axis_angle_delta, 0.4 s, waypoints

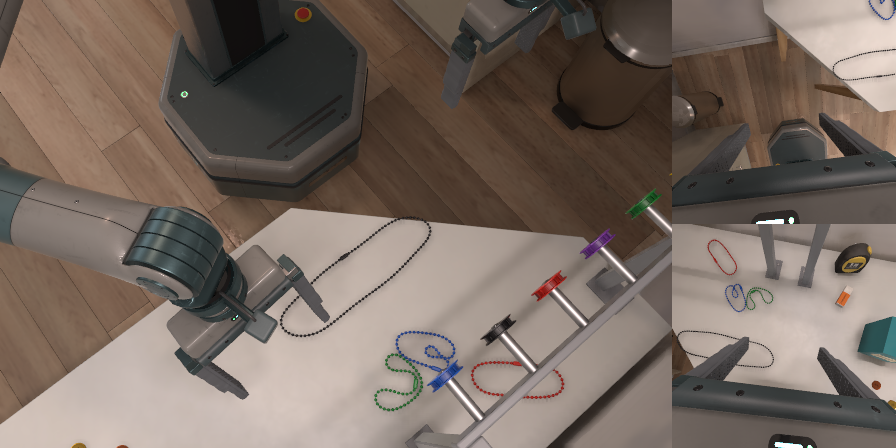R 713 -410 110, 36 8 -93, 7 -100 -6, 128. L 601 41 169, 0 0 -100, 0 -100 0, 128. Camera 834 -409 889, -25 19 -95, 63 78 -1

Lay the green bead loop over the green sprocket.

right position: 1.5 1.9 1.5; rotation: -0.84 -0.18 0.52 3.5
left position: 0.0 0.0 0.0; rotation: -0.75 -0.66 -0.07 0.1
